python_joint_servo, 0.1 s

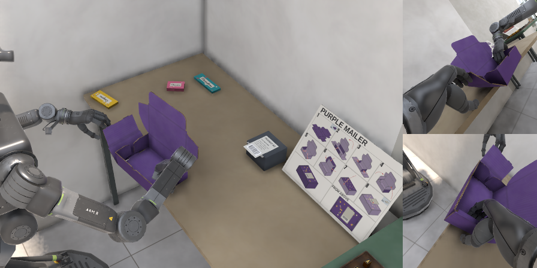R joints 47 24 -39 74 74 -87 -68, 494 -126 799, 2 -5 -100, -12 99 -5, 51, tips 15 13 124, 21 79 125, 4 80 125, -12 81 121, -28 82 109. L joints -19 33 4 122 86 -31 -51, 389 200 864, 52 -44 -73, -59 44 -68, 47, tips 15 -16 124, 21 -78 126, 4 -78 125, -13 -78 121, -27 -80 109. Torso joints 290. Base. Camera -50 -1238 2166, 40 63 -67, 84 -54 0
right.servo_j([0.819, 0.414, -0.689, 1.291, 1.298, -1.512, -1.195])
right.gripper.move(0.051)
right.move_thumb(0.015, 0.013, 0.124)
right.move_index(0.021, 0.079, 0.125)
right.move_middle(0.004, 0.080, 0.125)
right.move_ring(-0.012, 0.081, 0.121)
right.move_little(-0.028, 0.082, 0.109)
left.servo_j([-0.324, 0.583, 0.078, 2.135, 1.496, -0.541, -0.894])
left.gripper.move(0.047)
left.move_thumb(0.015, -0.016, 0.124)
left.move_index(0.021, -0.078, 0.126)
left.move_middle(0.004, -0.078, 0.125)
left.move_ring(-0.013, -0.078, 0.121)
left.move_little(-0.027, -0.080, 0.109)
torso.move(0.290)
base.move(0.000, 0.000, 0.000)

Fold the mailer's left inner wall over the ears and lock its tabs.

right.servo_j([0.810, 0.410, -0.711, 1.280, 1.265, -1.499, -1.193])
right.gripper.move(0.058)
right.move_thumb(0.015, 0.014, 0.124)
right.move_index(0.021, 0.092, 0.126)
left.servo_j([-0.171, 0.638, -0.019, 2.150, 1.398, -0.635, -0.688])
left.move_index(0.021, -0.079, 0.126)
